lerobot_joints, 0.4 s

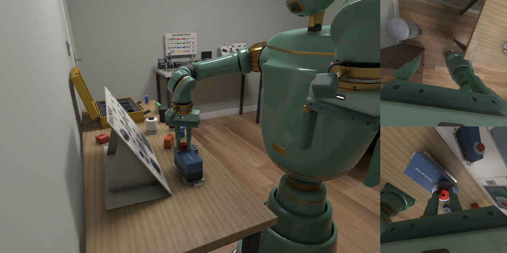R joints 82 35 -80 108 -141 116 156, 457 -135 99, 0 0 -100, 83 -56 0, 25. L joints 0 122 17 123 148 -93 66, 369 347 275, 0 0 -100, 0 -100 0, 110. Torso joints 303. Base. Camera 716 576 476, -34 -86 -38, -93 38 -1
{"right_j1.pos": 82.3, "right_j2.pos": 35.3, "right_j3.pos": -79.7, "right_j4.pos": 108.0, "right_j5.pos": -141.2, "right_j6.pos": 116.0, "right_j7.pos": 156.3, "right_grip.pos": 22, "left_j1.pos": -0.4, "left_j2.pos": 122.1, "left_j3.pos": 17.3, "left_j4.pos": 123.5, "left_j5.pos": 148.1, "left_j6.pos": -93.3, "left_j7.pos": 65.7, "left_grip.pos": 100, "t1.pos": 302.7, "forward.pos": 0.0, "left.pos": 0.0, "turn_left.pos": 0.0}

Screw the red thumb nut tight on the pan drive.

{"right_j1.pos": 82.4, "right_j2.pos": 35.2, "right_j3.pos": -79.8, "right_j4.pos": 107.9, "right_j5.pos": -141.0, "right_j6.pos": 115.9, "right_j7.pos": 155.9, "right_grip.pos": 36, "left_j1.pos": -0.4, "left_j2.pos": 122.1, "left_j3.pos": 17.3, "left_j4.pos": 123.5, "left_j5.pos": 148.1, "left_j6.pos": -93.3, "left_j7.pos": 65.7, "left_grip.pos": 100, "t1.pos": 302.7, "forward.pos": 0.0, "left.pos": 0.2, "turn_left.pos": 0.0}
